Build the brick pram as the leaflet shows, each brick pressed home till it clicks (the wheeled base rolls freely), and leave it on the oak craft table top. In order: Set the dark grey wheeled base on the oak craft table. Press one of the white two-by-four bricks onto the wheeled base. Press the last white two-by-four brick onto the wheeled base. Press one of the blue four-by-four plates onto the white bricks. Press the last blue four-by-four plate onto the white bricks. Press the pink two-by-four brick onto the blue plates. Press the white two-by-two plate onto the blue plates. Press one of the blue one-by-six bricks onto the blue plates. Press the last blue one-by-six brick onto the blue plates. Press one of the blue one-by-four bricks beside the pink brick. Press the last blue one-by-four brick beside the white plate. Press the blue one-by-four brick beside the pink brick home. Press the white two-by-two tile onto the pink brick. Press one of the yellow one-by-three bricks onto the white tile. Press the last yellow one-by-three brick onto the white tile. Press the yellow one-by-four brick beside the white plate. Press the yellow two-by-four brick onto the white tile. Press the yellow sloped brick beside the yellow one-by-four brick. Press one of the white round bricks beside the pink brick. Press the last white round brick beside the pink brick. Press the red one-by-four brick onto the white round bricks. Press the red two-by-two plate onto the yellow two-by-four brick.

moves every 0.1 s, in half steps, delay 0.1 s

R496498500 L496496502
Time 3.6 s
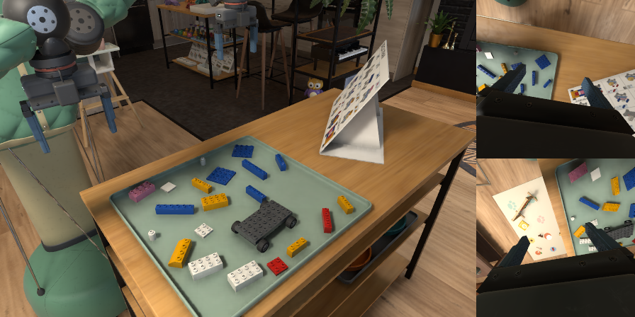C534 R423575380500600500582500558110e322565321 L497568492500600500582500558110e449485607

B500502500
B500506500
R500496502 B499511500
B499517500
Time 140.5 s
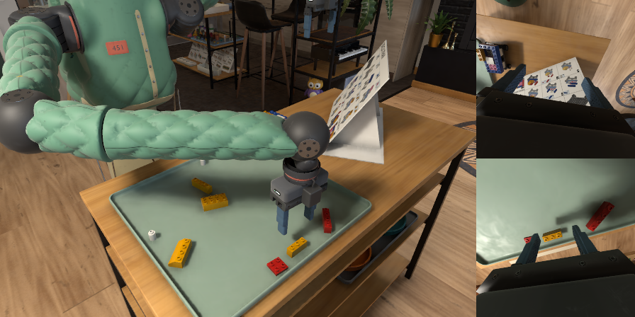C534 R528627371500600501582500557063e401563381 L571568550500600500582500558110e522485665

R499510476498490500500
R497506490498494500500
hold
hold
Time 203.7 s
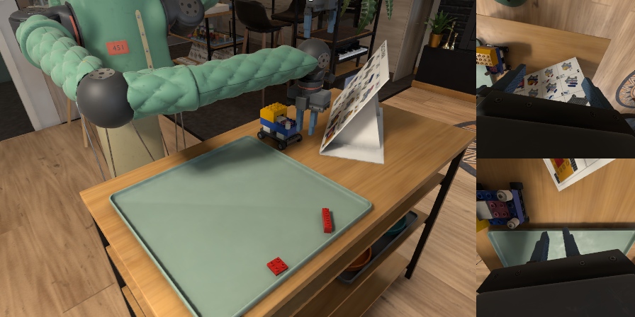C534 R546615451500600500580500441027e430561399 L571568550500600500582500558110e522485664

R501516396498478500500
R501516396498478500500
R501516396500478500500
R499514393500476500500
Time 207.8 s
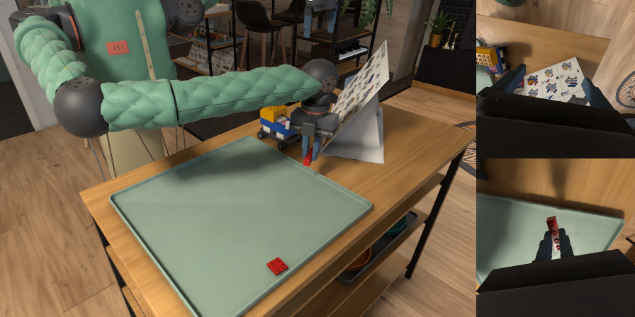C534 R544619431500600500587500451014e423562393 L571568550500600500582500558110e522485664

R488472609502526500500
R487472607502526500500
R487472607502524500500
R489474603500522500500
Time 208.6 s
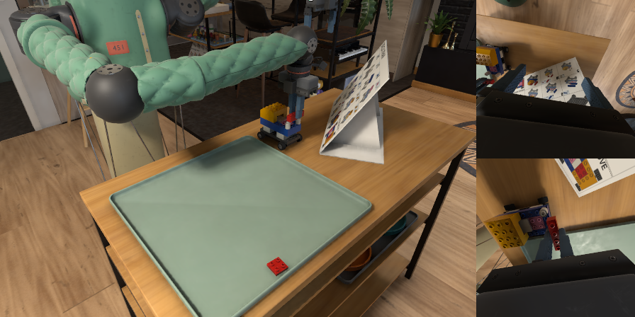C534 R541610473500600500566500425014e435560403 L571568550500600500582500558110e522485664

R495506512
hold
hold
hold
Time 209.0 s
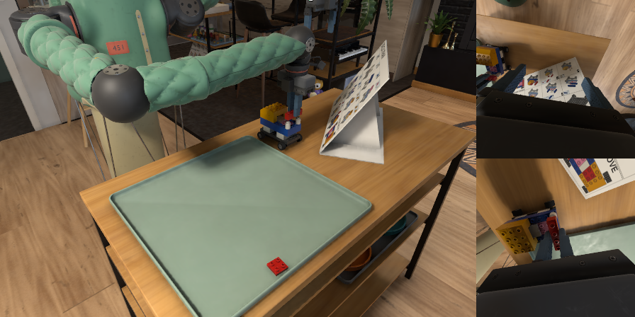C534 R540611477500600500564500423014e437561404 L571568550500600500582500558110e522485664

R498502500
R498508500
R496508500
R496506500
hold
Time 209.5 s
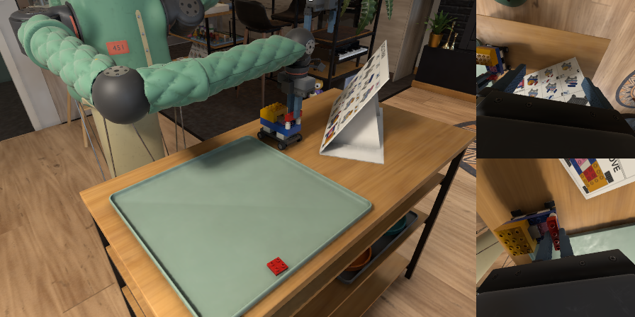C534 R540613477500600500564500423014e437561404 L571568550500600500582500558110e522485664

R498500500
R498500500
hold
R498502502
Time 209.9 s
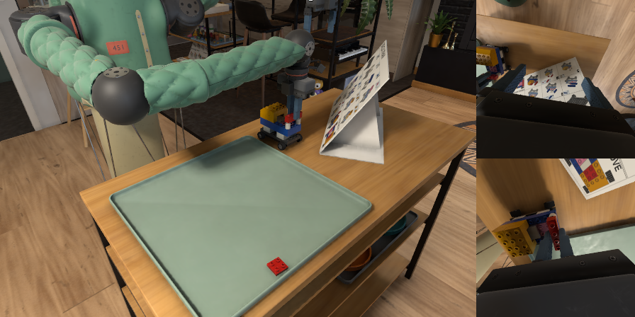C534 R540614477500600500564500423014e436562404 L571568550500600500582500558110e522485664

hold
hold
R498500500
hold
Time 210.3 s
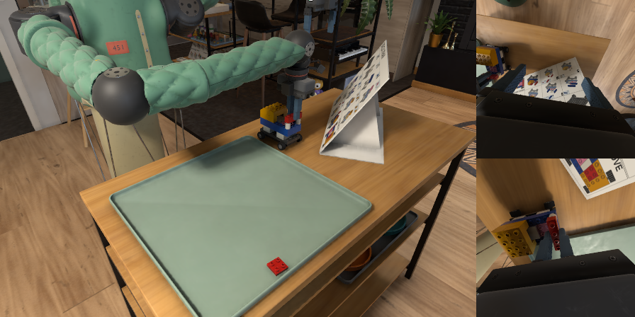C534 R540614477500600500564500423014e437562404 L571568550500600500582500558110e522485664

hold
hold
R496504502
R496508502
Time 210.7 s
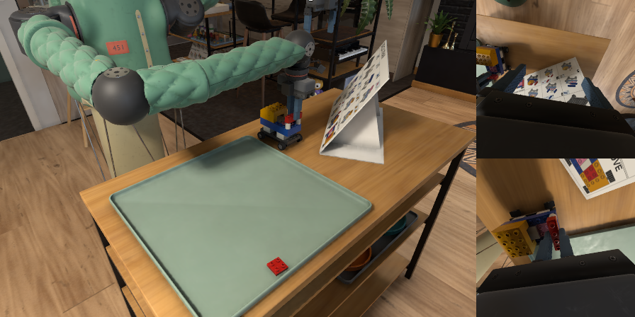C534 R540614477500600500564500423014e437562404 L571568550500600500582500558110e522485664

R498510500
R498510500
R498512500
hold
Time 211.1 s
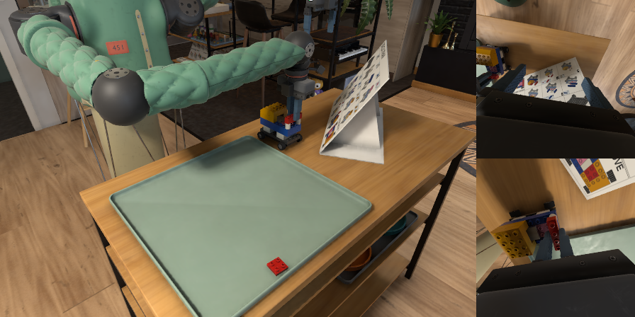C534 R540615477500600500564500423014e437562404 L571568550500600500582500558110e522485664

hold
hold
hold
hold
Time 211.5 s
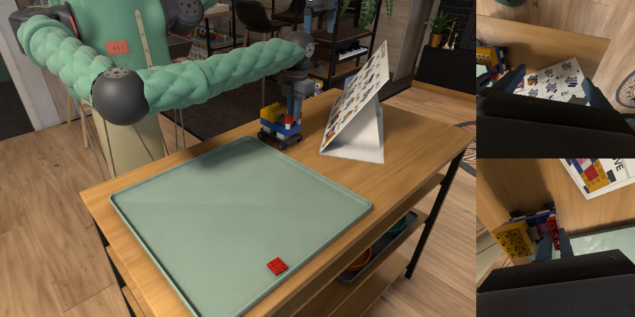C534 R540615477500600500564500423014e437562404 L571568550500600500582500558110e523485664

hold
R496504502
R496498502500500500515
R498496500500500500509
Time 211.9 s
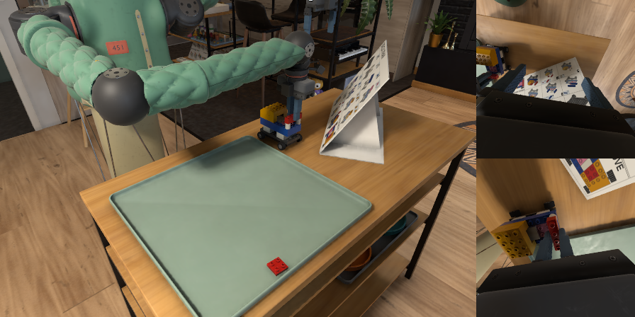C534 R540615477500600500564500423014e437562404 L571568550500600500582500558110e523485664

hold
R496496502
R496492502
R496472502
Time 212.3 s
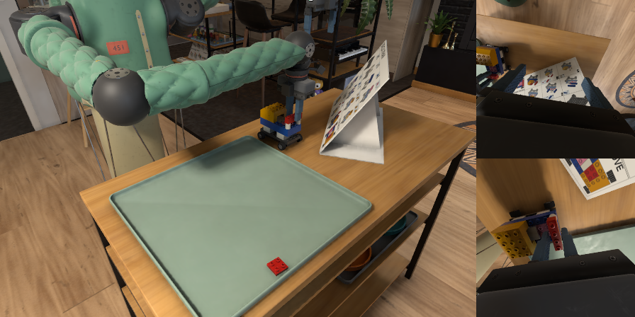C534 R540615477500600500564500423023e437562404 L571568550500600500582500558110e522485664

R497452494500498500500
R490456461500484500500
R482474424500470500503
R477494399500464500500
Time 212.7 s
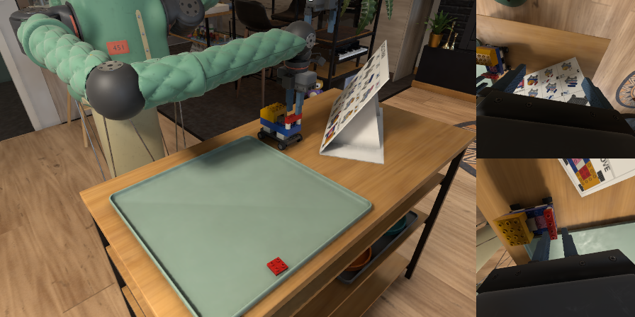C534 R539607471500600500570500428023e435558403 L571568550500600500582500558110e522485664

R475508395500464500506
R475516395500464500500
R477518397500464500503
R477518395500464500500
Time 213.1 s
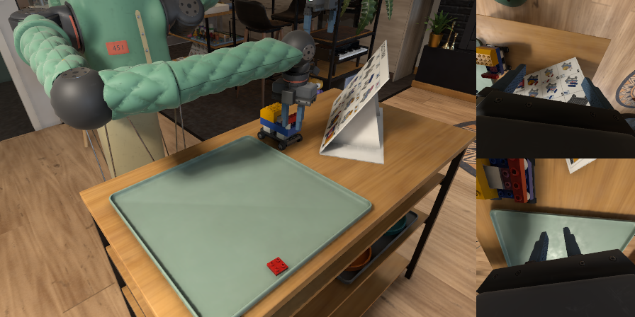C534 R535610449500600500586500449034e423558393 L571568550500600500582500558110e522485664

R475516393500464500504
R475516391500464500500
R475516391500462500503
R477516393500462500500
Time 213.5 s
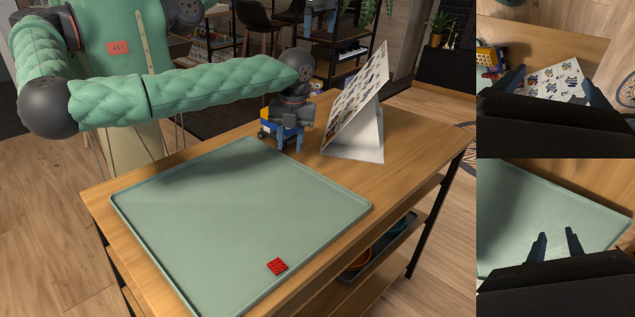C534 R530614426500600500597500474041e411559386 L571568550500600500582500558110e522485665

R477516393498464500500
R475516393498464500500
R475516393500462498500
R475516391500464498500
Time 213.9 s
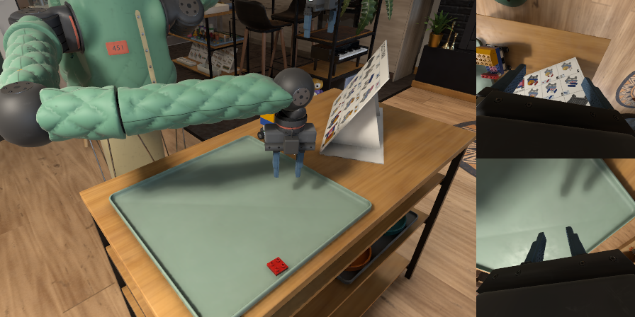C534 R526618403500600500600500502040e402560381 L571568550500600500582500558110e522485665

R475516395498464500500
R477516395498462500500
R477516395500464500500
R477516395500464500500
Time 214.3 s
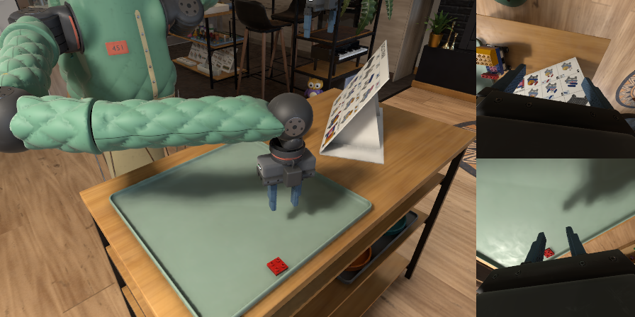C534 R521622380500600500596500529040e395561378 L571568550500600500582500558110e522485665

R478516403498466500500
R479516415498472500500
R483514436500478500500
R489514457500482500500
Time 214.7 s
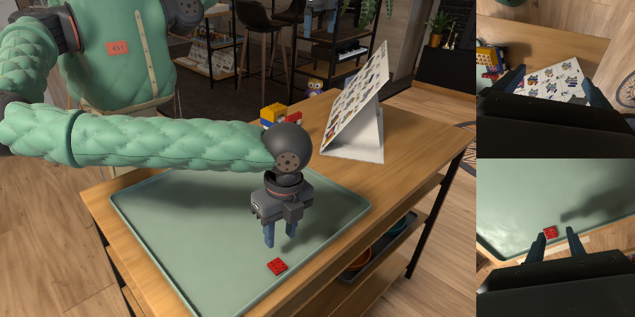C534 R517626360500600500587500550040e392562377 L571568550500600500582500558110e522485665

R493512475498488498500
R495506489
hold
R498496502500500500500
